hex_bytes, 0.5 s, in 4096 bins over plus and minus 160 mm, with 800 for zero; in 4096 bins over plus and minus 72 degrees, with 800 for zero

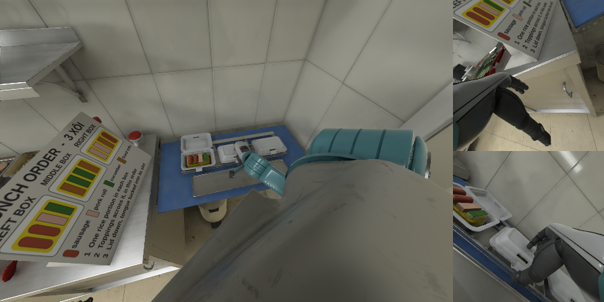R 52 557 449, -8 93 36, -21 -37 90, 41, tips 15 6 125, 15 82 126, 6 43 74. L -342 586 -87, 0 100 0, 74 0 -67, 96, tips 15 12 123, 21 -106 124, 4 -106 125. Base. Head -48 49. Camera 627, 0 76 65, 100 0 0

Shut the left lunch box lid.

8038557E683B80980497D7FF7F180080179C800800800800800800800800800800000800800800800800800800800800800800800800800
